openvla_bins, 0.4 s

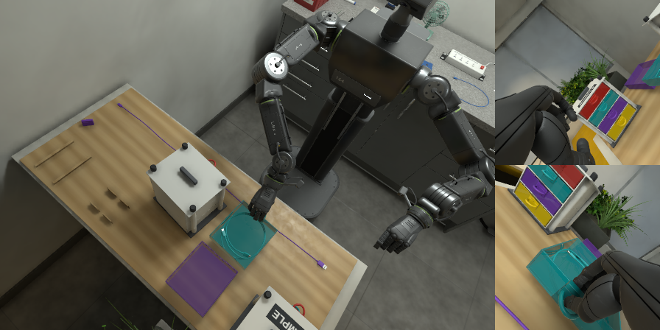R 43 169 988, -23 64 73, -43 61 -67, 3, tips 15 32 103, 18 49 106, 4 47 105, -10 45 102, -24 44 92. L 354 220 809, -46 74 50, 68 -8 73, 15, tips 14 -20 90, 14 -59 92, 6 -36 62, -8 -34 55, -18 -32 50. Base. Camera 1010, 14 -50 -85

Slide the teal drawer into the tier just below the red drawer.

128 128 127 128 128 128 0 128 128 128 128 128 128 128 128 128 128 128 128 128 128 128 128 128 128 128 128 128 50 128 128 128 128 128 128 128 128 128 128 128 128 128 128 128 128 128 128
